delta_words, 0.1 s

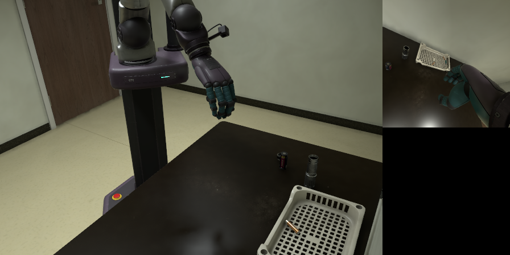R 57 365 774, -1 100 0, 57 0 -82, 42, tips 16 21 124, 21 76 125, 4 80 125, -12 81 122, -27 83 110. Camera 626, -2 48 88, 100 4 0

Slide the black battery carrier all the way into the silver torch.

R right 59 down 14 away 25 ccw 7 open 10t500492501i500504500m500500500r500500500l500500500
